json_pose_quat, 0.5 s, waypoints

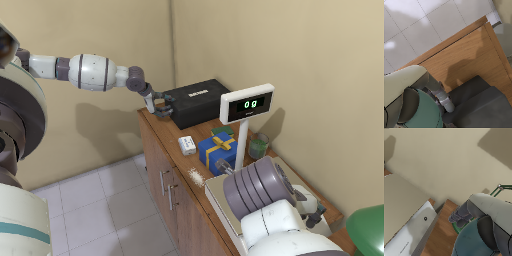R 536 -204 1102, 0 0 -100, 100 0 0, 119, tips 21 -14 152, 30 130 154, 6 130 155. L 623 647 915, 92 4 -38, 38 2 92, 27, tips 22 -37 155, 32 -81 154, 5 -86 156. Camera 220 -412 1644, 35 71 -62, 89 -45 -1
{"right": {"position": [0.536, -0.204, 1.102], "rotation": [0.001, 0.707, 0.707, 0.000], "gripper": 0.119, "thumb": [0.021, -0.014, 0.152], "index": [0.030, 0.130, 0.154], "middle": [0.006, 0.130, 0.155]}, "left": {"position": [0.623, 0.647, 0.915], "rotation": [0.384, 0.574, 0.601, 0.403], "gripper": 0.027, "thumb": [0.022, -0.037, 0.155], "index": [0.032, -0.081, 0.154], "middle": [0.005, -0.086, 0.156]}}

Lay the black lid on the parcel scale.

{"right": {"position": [0.537, -0.205, 1.101]}, "left": {"position": [0.623, 0.645, 0.915], "rotation": [0.387, 0.573, 0.599, 0.404], "gripper": 0.009, "thumb": [0.021, -0.041, 0.153], "index": [0.030, -0.074, 0.154], "middle": [0.005, -0.083, 0.154]}}
